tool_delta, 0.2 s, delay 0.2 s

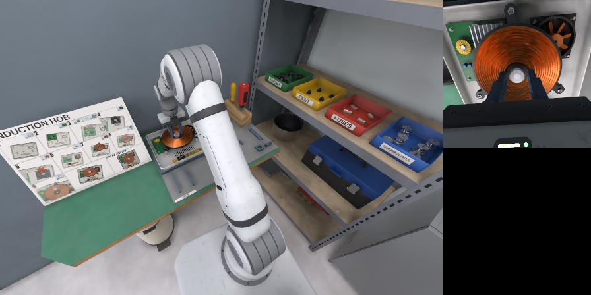R -222 574 608, 0 100 -1, 85 0 53, 34. Base. Camera 648, 0 75 66, 100 0 0

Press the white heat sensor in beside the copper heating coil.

R500500495 B500500500
